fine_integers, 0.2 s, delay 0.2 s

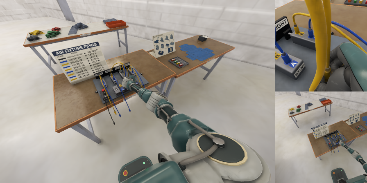R 790 -205 914, 61 21 -77, 33 -94 1, 0, tips 19 39 106, 20 48 107, 6 45 62, -10 43 56, -22 42 51. Base. Head -23 50. Camera 124 -31 1563, 59 -25 -77, -39 -92 0
78962,-20461,91386,-28125,-4868,-10270,0,1892,3943,10613,1981,4808,10723,628,4526,6159,-959,4274,5595,-2168,4156,5056,0,0,0,-3982,8805

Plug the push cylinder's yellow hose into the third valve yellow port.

78533,-20957,91488,-28137,-4769,-10278,1268,1711,2731,10500,1661,6832,10782,626,4399,7386,-1024,4079,6264,-2075,3931,5778,-1,-4,1,-3969,8781
